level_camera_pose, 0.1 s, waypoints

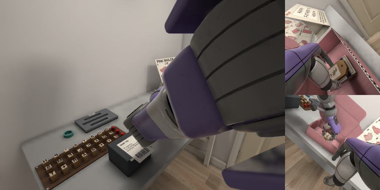R 420 318 605, 0 100 1, -84 0 54, 32, tips 15 15 124, 15 79 126, 6 43 74, -10 40 66. L 198 421 689, -16 98 13, -60 1 -80, 29, tips 15 -16 124, 15 -75 125, 6 -45 62, -10 -43 55. Base. Camera 449, 0 39 92, 100 -1 0
R605579401500600501416500554032t500500500i500500500m500500500r500500500 L550605422484598513440501420029t500500500i500500500m500500500r500500500 B500500500

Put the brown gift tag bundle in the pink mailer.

R605579401501600501415500552031r500500501 L549605422484598513440501420036t500506500i500493500m500501504r500501503
